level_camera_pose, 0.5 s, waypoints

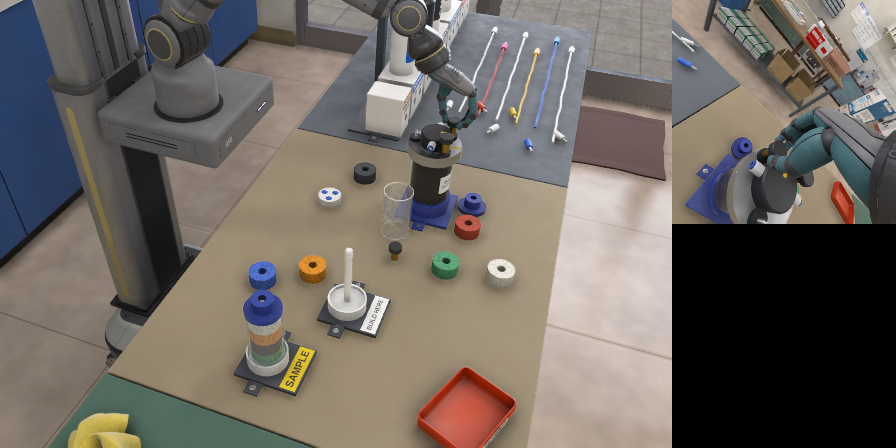R 231 629 1018, -1 100 0, 92 1 -40, 17, tips 13 25 104, 18 55 106, 3 53 105. Base. Camera 830, 1 66 75, 100 -1 0
R558657504499600500592501460017t500500500i500500500m500500500 B500500500

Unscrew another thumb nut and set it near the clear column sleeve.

R558657504500600500580500559002t502512496i500490497m501493498
